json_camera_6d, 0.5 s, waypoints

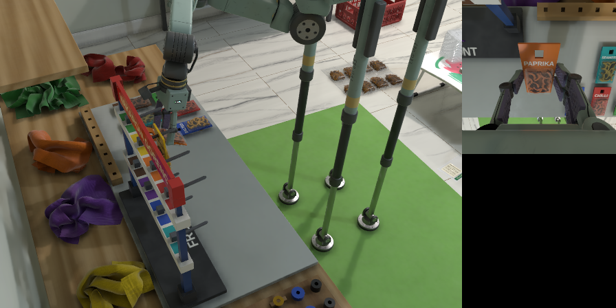R -174 -60 1294, -21 78 59, -44 -61 66, 57. Base. Camera 1742, 0 -73 -68
{"arm": {"position": [-0.174, -0.060, 1.294], "rotation": [-0.873, 0.125, -0.472, -0.443, -0.612, 0.655], "gripper": 0.057}, "base": [0.000, 0.000, 0.000]}

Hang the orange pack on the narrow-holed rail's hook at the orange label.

{"arm": {"position": [-0.092, -0.026, 1.133], "rotation": [-0.618, -0.322, -0.717, -0.444, -0.610, 0.656], "gripper": 0.056}, "base": [0.000, 0.000, 0.000]}
